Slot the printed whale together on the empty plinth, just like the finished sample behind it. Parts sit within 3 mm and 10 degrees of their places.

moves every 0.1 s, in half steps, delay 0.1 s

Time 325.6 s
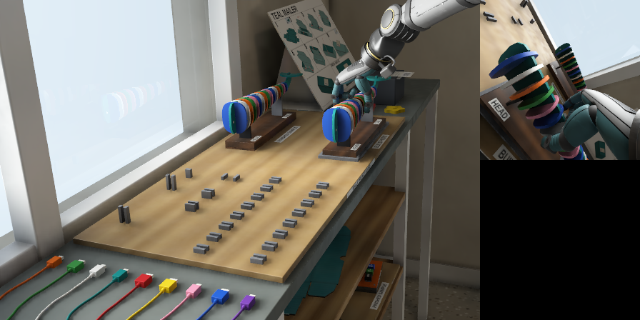C519 R556587576511596524410499544031t513509605i513570605m505536565e611516491

Rm500500503
Rm500500502
Rm500501501
Rm500501500
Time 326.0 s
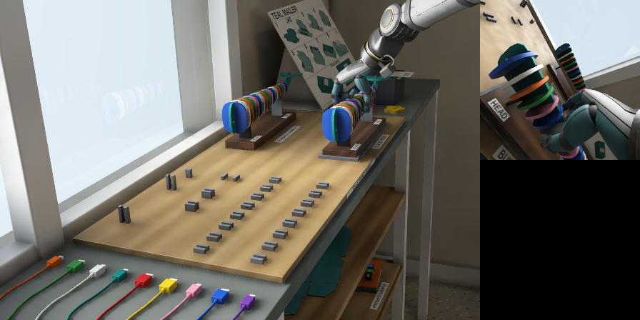C519 R556587576511596524410499544031t513509605i513570605m505536565e611516491

hold
Rm501500500
Rm500500501
Rm500499500
hold
R500494500
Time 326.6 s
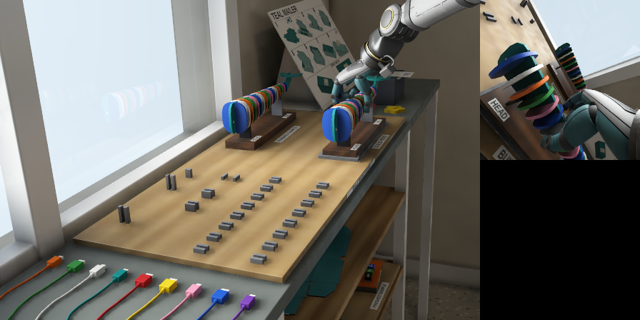C519 R556587577511596524410499544031t513509605i513570605m505536564e611516491

R500476500m500501500
R503448500
R506418499m500501499
R520404490t500494500i500506500m500500499
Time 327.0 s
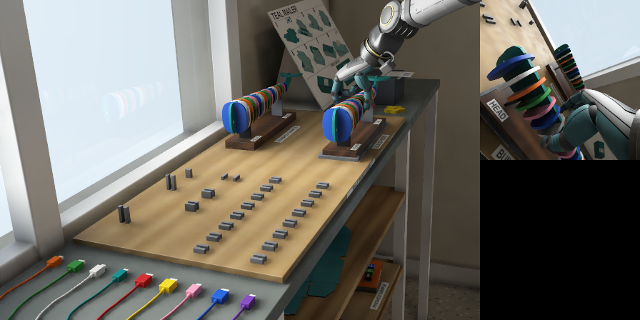C519 R556584576511596524410500544031t513509605i513570605m505536564e611516490

R540400480t500489500i500511500
R559408469t500488500i500512500
R569416465
R565430467
